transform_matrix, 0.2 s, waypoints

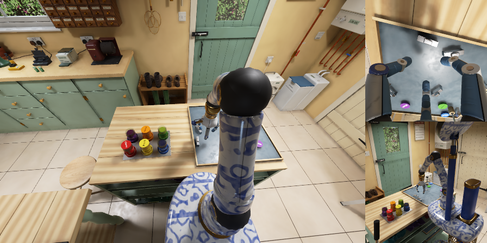R 451 -32 115, 1 0 -100, 95 -30 1, 68, tips 0 -42 146, 37 21 146, -36 21 146. Base. Head -4 50. Camera 17 145 742, 64 -5 -77, -8 -100 0
matrix: 0.302 0.953 0.009 0.451 0.953 -0.302 0.001 -0.032 0.004 0.008 -1.000 0.115; gripper: 0.068; thumb: 0.000 -0.042 0.146; index: 0.037 0.021 0.146; middle: -0.036 0.021 0.146
base: 0.000 0.000 0.000
head: -0.077 0.871

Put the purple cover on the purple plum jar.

matrix: 0.172 0.985 0.001 0.436 0.985 -0.172 -0.009 -0.134 -0.008 0.002 -1.000 0.108; middle: -0.036 0.020 0.146
